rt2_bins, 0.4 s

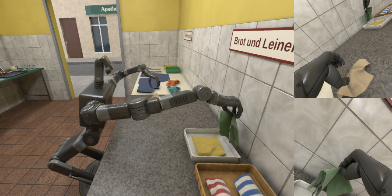R 832 -341 216, 46 -3 -89, 88 -6 46, 0, tips 14 37 125, 21 49 125, 3 52 126, -13 47 122, -27 49 109. L 477 326 143, 15 -25 -96, -90 37 -23, 46, tips 15 -17 124, 21 -77 125, 4 -78 125, -12 -78 122, -27 -79 109. Base. Camera 381 -968 604, 1 91 -41, 100 -3 -3

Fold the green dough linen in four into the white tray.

0 128 128 129 129 127 127 255 128 128 128 128 128 128 128 128 128 128 128 128 128 128 128 128 128 128 128 128 128 134 128 128 128 128 128 128 128 128 128 128 128 128 128 128 128 128 128 128
